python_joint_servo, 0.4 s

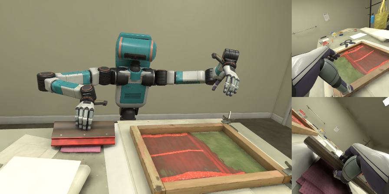R joints 92 76 -80 127 16 -57 75, 619 -301 45, 63 -10 -77, 78 -1 63, 24, tips 16 24 122, 22 64 123, 4 62 122, -12 61 118, -27 61 108. L joints 120 69 -73 90 102 -71 27, 599 316 220, 12 -43 -89, -98 8 -17, 93, tips 15 10 122, 21 -103 119, 4 -105 123, -13 -106 119, -28 -102 98. Torso joints 210. Camera 1465 -303 504, -90 26 -34, 24 96 10
right.servo_j([1.602, 1.332, -1.388, 2.223, 0.279, -1.001, 1.305])
right.gripper.move(0.024)
right.move_thumb(0.016, 0.024, 0.122)
right.move_index(0.022, 0.064, 0.123)
right.move_middle(0.004, 0.062, 0.122)
right.move_ring(-0.012, 0.061, 0.118)
right.move_little(-0.027, 0.061, 0.108)
left.servo_j([2.097, 1.198, -1.277, 1.578, 1.779, -1.241, 0.475])
left.gripper.move(0.093)
left.move_thumb(0.015, 0.010, 0.122)
left.move_index(0.021, -0.103, 0.119)
left.move_middle(0.004, -0.105, 0.123)
left.move_ring(-0.013, -0.106, 0.119)
left.move_little(-0.028, -0.102, 0.098)
torso.move(0.210)

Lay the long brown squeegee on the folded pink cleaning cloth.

right.servo_j([1.594, 1.337, -1.385, 2.217, 0.327, -0.992, 1.317])
right.gripper.move(0.034)
right.move_thumb(0.015, 0.022, 0.122)
right.move_index(0.021, 0.072, 0.123)
right.move_middle(0.004, 0.073, 0.122)
right.move_ring(-0.013, 0.072, 0.119)
right.move_little(-0.027, 0.075, 0.108)
left.servo_j([2.096, 1.196, -1.277, 1.576, 1.779, -1.240, 0.474])
